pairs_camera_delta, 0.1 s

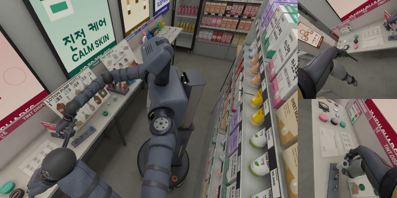R -511 227 898, 3 69 72, -90 33 -28, 27, tips 15 24 124, 24 69 125, 6 63 125, -10 40 66, -22 39 60. L -317 289 495, 3 69 72, 100 -7 3, 96, tips 15 12 123, 21 -106 124, 4 -106 125, -13 -107 122, -28 -104 102. Base. Camera 1731, -3 -69 -72

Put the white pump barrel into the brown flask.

R: position x=+0 y=+0 z=-1 grip=-17 thumb thumb_x=+0 thumb_y=+7 thumb_z=-2 index index_x=+0 index_y=-3 index_z=-1 middle middle_x=+0 middle_y=+1 middle_z=-1 ring ring_x=+0 ring_y=+0 ring_z=-3 little little_x=+1 little_y=+0 little_z=-3 | L: position x=+0 y=+0 z=+0 | base forward=+0 left=+0 turn_left=+0.0
